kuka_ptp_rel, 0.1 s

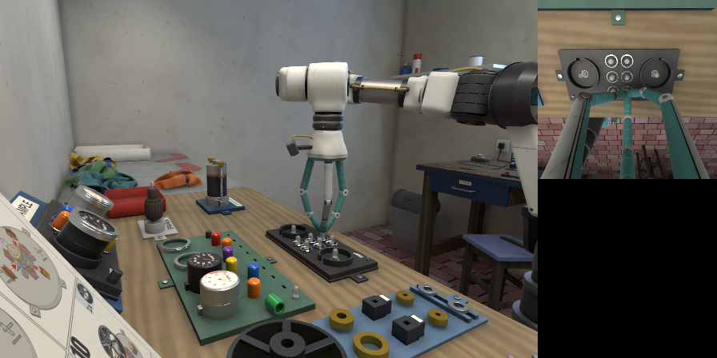R joints 107 57 -101 116 -85 87 -12, 442 -195 892, 0 0 -100, -34 -94 0, 0, tips 0 -5 199, 4 2 200, -4 3 200. Torso joints 278. Camera 746 386 1126, -30 -93 -20, -95 30 1

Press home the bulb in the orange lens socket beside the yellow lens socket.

PTP_REL {A1 0.19, A2 -1.42, A3 -0.03, A4 0.17, A5 0.29, A6 -0.19, A7 1.54}
